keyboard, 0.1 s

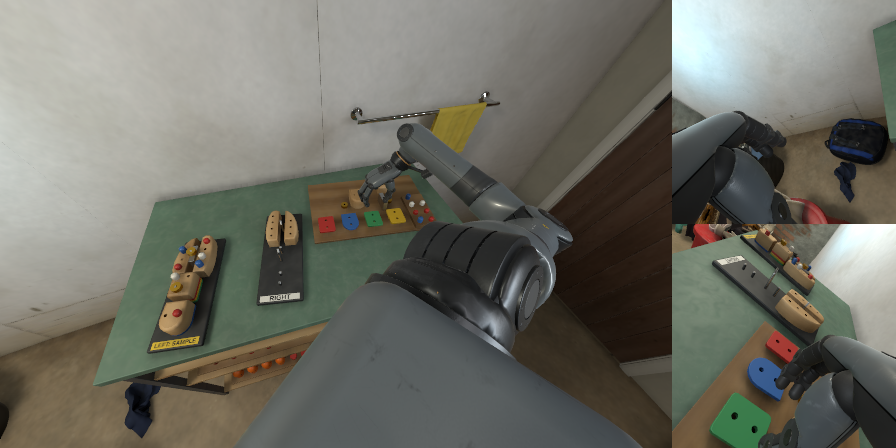R 135 527 545, 0 100 0, -99 0 -16, 47, tips 17 15 123, 26 79 125, 6 78 125, -13 40 66. L -559 273 -204, 0 100 0, 79 0 -61, 96, tips 17 13 122, 29 -106 123, 6 -107 125, -18 -107 121. Base. Head -52 50. Camera 630, 0 77 64, 100 0 0

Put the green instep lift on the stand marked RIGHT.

R> a1 f14 w1 z12 thumb 0 -1 0 middle 0 1 0
